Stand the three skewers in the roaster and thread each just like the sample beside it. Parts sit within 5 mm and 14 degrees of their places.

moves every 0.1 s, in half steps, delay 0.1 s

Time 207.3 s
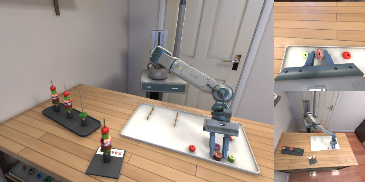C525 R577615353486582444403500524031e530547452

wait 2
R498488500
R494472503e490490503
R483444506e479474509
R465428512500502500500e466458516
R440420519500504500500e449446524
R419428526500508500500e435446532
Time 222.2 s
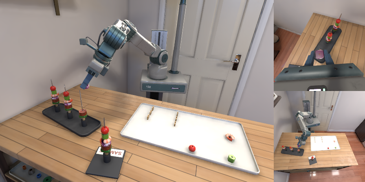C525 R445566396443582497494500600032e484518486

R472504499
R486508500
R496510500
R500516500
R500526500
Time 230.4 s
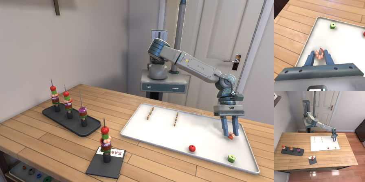C525 R603611380504582443400500493033e528537455

R440424505500502500500e449454528
R418430506500506500500e438454536
R400442508500516500500e436454540
R390454509500526500500e442460539
R386464510500534500500e450462538
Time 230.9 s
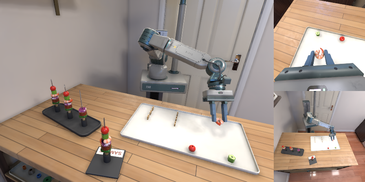C525 R584595381500582443400500501033e515526462

R382472510500538502500e456466538
R382474510500540502500e460470537
R383476512502540500500e462474537
R383476512500540500500e464474537
R381476513500540500500e466476536
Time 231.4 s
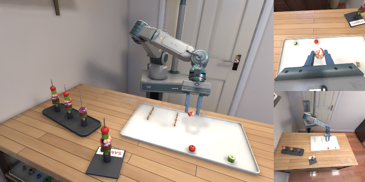C525 R555587384481582446406500534033e503518472

R383476512500540500500e470480534
R383476512500540500500e472482532
R383476512500540502500e475484529
R383478514500538502500e477486529
R383478514500538500500e479490527
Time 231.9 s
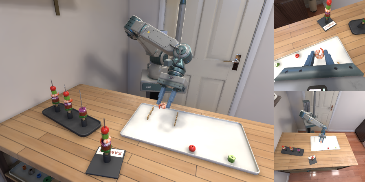C525 R525582387463582456423500564033e495513480

R385476514500540500500e479492525
R385476514500540500500e482496518
R385476514502540500500e484498516
R385476516500540500500e483502512
R385474516500538500500e485504510
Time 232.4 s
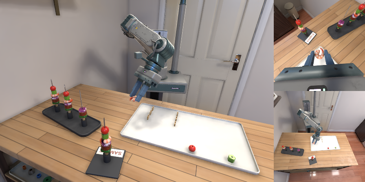C525 R495575390451582471449500586033e490511486

R385476516500538502500e486508504
R385476514500538502500e490512499
R387478516500540500500e491516493
R389478516500538500500e493520489
R397478515500530502500e491520491
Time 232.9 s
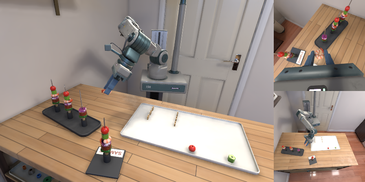C525 R466570394444582490481500598033e487513487

R411480511500520502500
R434486508500512500500
R458490505
R482496502
R494498501
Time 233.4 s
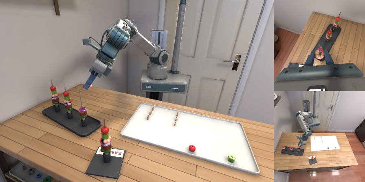C525 R448566396443582497495500600033e485517485

hold
R500500500500500502500
hold
R498500500
R488500499
R476500499
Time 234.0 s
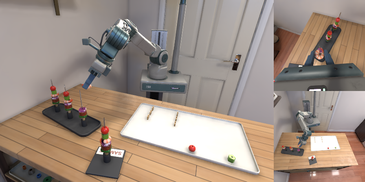C525 R448566396443582497495500600033e485517485

R466502498
R464502498
R472504499
R484506498
R494510499
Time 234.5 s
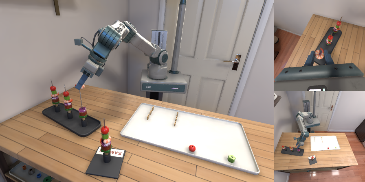C525 R441566395443582497495500600033e484520484

R500516500
R500524502e488512503
R500534500
R500546500
R500552500
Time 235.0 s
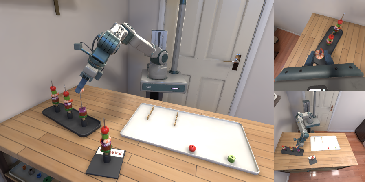C525 R440572395443582497495500600033e482522484

R500558500
R500560500
R502556500
R502548500e488520499
R500536500e488520501
